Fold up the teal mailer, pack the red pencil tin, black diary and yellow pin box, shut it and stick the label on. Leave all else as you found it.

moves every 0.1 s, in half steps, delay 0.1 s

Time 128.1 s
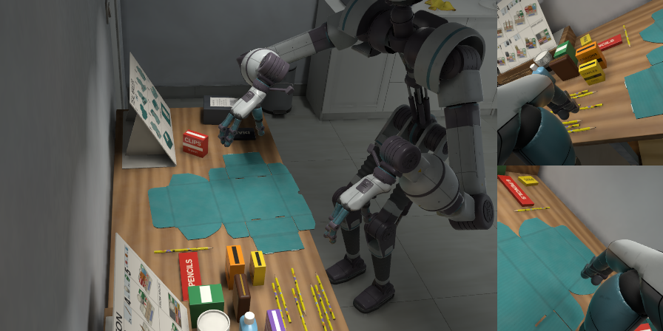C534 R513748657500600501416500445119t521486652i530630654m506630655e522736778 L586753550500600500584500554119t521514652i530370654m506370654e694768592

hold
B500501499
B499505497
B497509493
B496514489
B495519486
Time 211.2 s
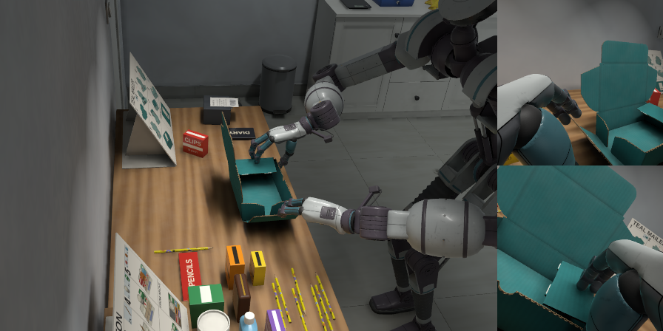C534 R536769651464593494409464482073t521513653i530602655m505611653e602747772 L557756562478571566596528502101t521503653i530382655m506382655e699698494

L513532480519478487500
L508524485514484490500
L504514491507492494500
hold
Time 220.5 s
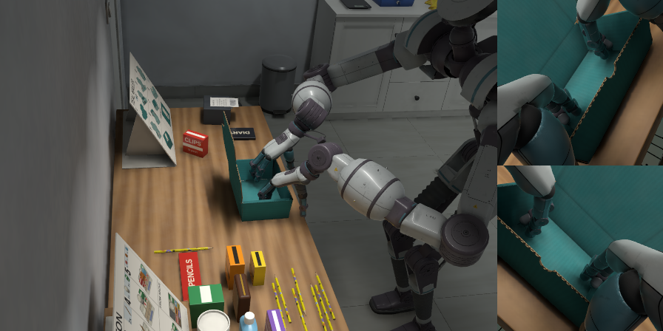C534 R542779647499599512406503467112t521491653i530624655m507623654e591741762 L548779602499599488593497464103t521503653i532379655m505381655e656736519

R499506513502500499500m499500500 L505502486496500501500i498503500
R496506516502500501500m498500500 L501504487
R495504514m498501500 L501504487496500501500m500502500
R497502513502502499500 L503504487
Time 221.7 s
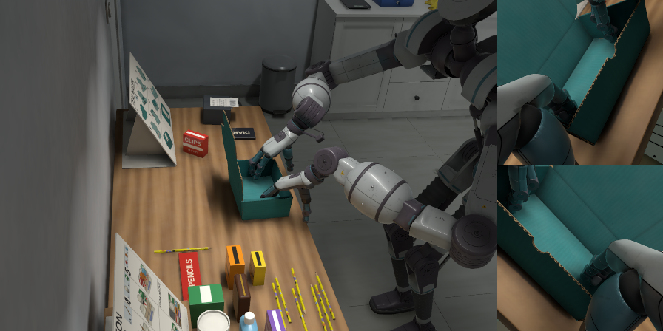C534 R541780653499599513407503465114t521491653i530624655m509627655e593740767 L550780596498599486592497462104t521503653i530382655m508376654e660734516

R493502520m493495500 L503502479m495513500
R493502520m493494501 L503502479m494515500
R493502520m492493501 L501502479m494517501
Rm489491501 Lm493519501
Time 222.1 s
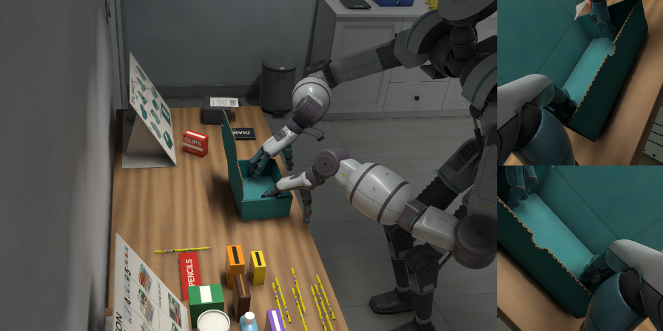C534 R541780654498599513407503463114t521492653i530624655m512629654e593739769 L550780595497599487592497460105t521503653i530382655m510374653e661733515

R493504512m487490501 L500504484m493520501
R495504505m487489501 L497504490m493522500
R496504501m487489501 L497504497m493523500
R497504497m489489500 L496502501m492522500
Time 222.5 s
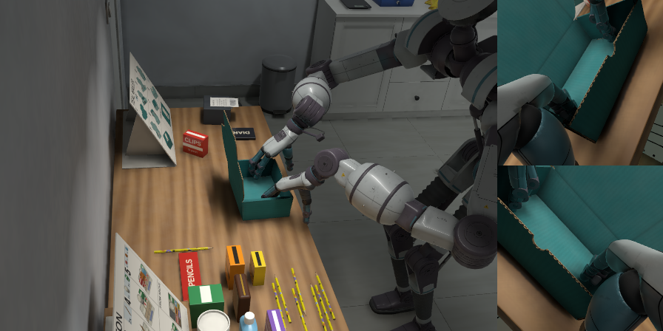C534 R541780653498599513407503463113t521492653i530624655m508626654e593740768 L550780596497599486592497460103t521503653i530382655m509378654e661734516

R497504497m490490500 L497502505m493520499
R498502494 L497502505m493517499
R500500492 L498500507
R499498490m494496500e491500484 L496498509502492499500m497510499
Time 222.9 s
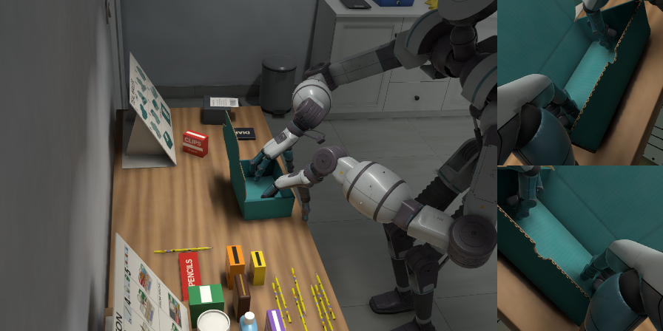C534 R542780650499599513407503465110t521492653i530624655m501619654e592741764 L549780599498599486592497462096t521503653i529383655m502390655e658735518

R501494489498506499500m497498500e493498488 L495496512i501499499m497507499
R501492487m499501500 L495494512502496499500m499502499
R504492484496502499500m501502500 L498492515504496499500i501498499m500498500
R504488484492500502500m502504500 L498488515506498500500i500499500m502495500
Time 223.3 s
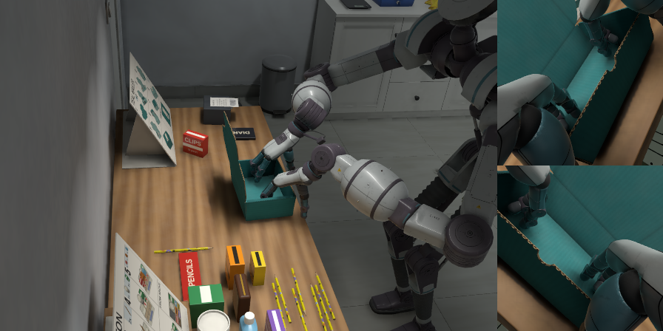C534 R542779647500599511406503466109t521492653i530624655m499619654e591741762 L548779602499599489593497464095t521503653i530382654m501394654e657736520

R505488486492498502500m502504500 L498488515507498502500m502493501
R503488487495498503500m502504500 L497488513507498502500m502493501
R503486487497498503500m504503500 L497488513m500493500
R503486489498500501500m504502500 L497486511502500501500m501495500
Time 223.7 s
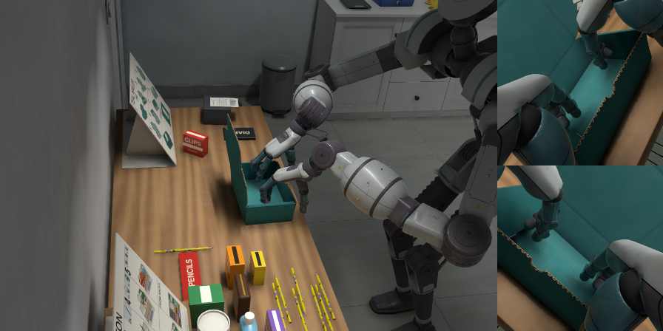C534 R543776644497600507406500465112t521492653i530624655m502623655e591742762 L548776605498600493594500465099t521503653i530381654m503385655e656737520

R500488492m504501500 L498488509m502496500
Lm502497500
L501500502m502498500
hold
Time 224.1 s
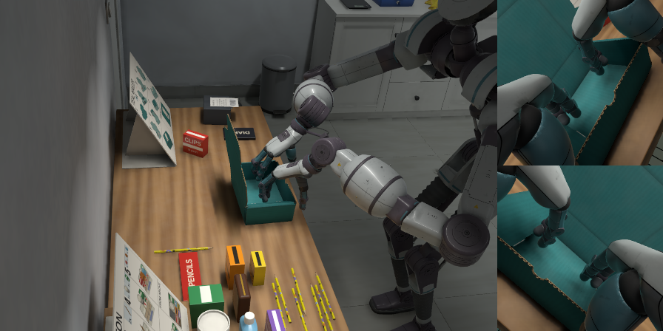C534 R543775643498600507406500465112t521492653i530624655m506624655e590742761 L547775606497600493594500465101t521503653i530381654m505381654e655737521

Lm501499500
Lm501500500
R502500499
R504498499 L502500499
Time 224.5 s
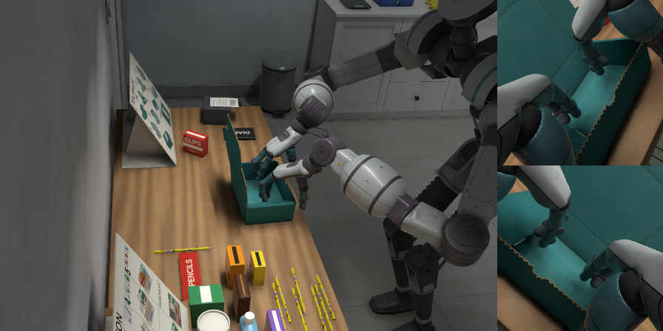C534 R543775643498600507406500465112t521492653i530624655m506624655e591742761 L547775606497600493594500465102t521503653i530381654m506380654e655737521

Lm500501500
hold
hold
R500516506506500498500 L500500500m500502500
R501528512512502499500
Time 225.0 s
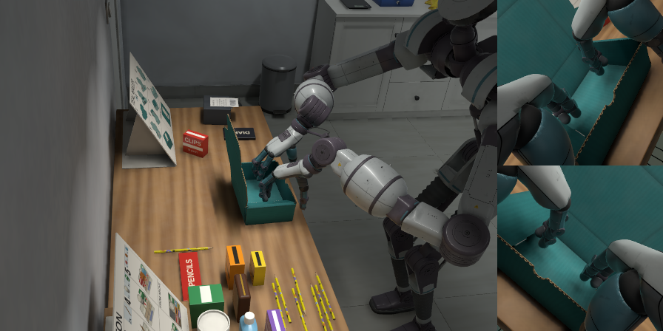C534 R543775643498600507406500465112t521492653i530624655m506624655e590742761 L548775606497600494594500465102t521503653i530381654m506381654e655737521

R500526516510502499500 L503504497m499502500
R497514519506500500500 L506508490
R498506515504500499500 L507512486499498498500
L506512484498498499500
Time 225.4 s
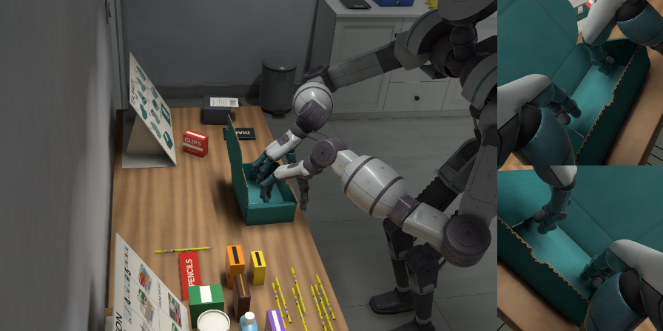C534 R543779647498599514406503466112t521492653i530624655m507624654e591742761 L548776605497600494594500465101t521503653i530381654m506381654e657737520

L507512480496498499500
Rm498499500 L508510475496498499500e509488487
L508510475493500498500
L505508474493500498500
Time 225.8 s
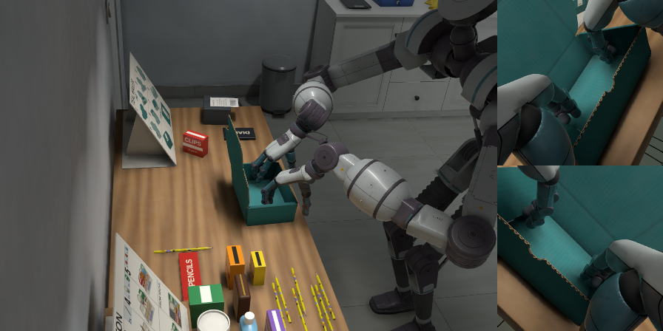C534 R543779647499599514406504465112t521492653i530624655m507625654e591742761 L550778601498600491594498465101t521503653i530381654m506381654e659735518

L506506476494500500500m499502500
R499502502 L506506476494498502500m499502500
R500502506m498500500e498492507 L505502480
R498500509 L504500484498500501500m499502500
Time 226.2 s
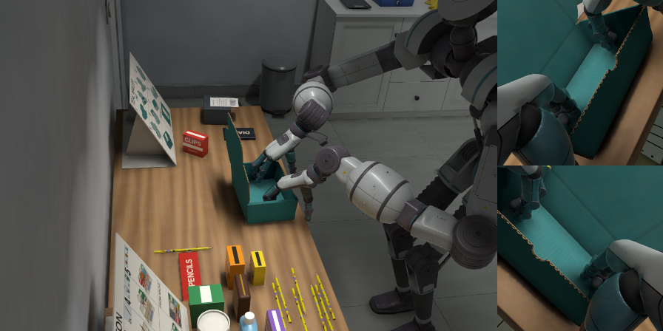C534 R543779648499599514406504466112t521492653i530624655m506624654e591741762 L551780596498599486594497466101t521503653i530381654m506382654e662734516

R497500511 L503500487m499502500
R497502513 L501502487
R496502516 L502500483
R496504516m496498501 L502500483m497506500
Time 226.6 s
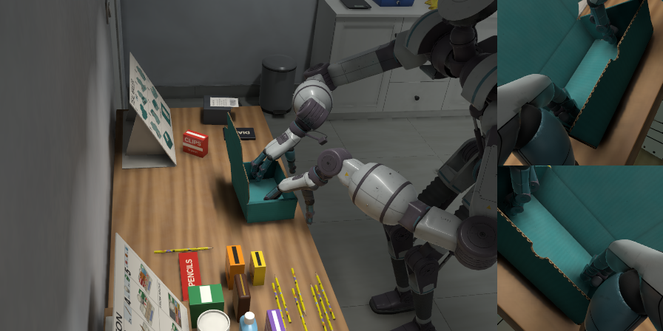C534 R543779649498599514407503464113t521492653i530624655m508626654e591740764 L552780594498599486593497464103t521503653i530381654m508378654e663733514

R496506516m495497501 L502504483m496509500
R496510516 L501508481m495511501
R493512514m494495501 L501510481m495513501
R495516514 L501510481m495515501
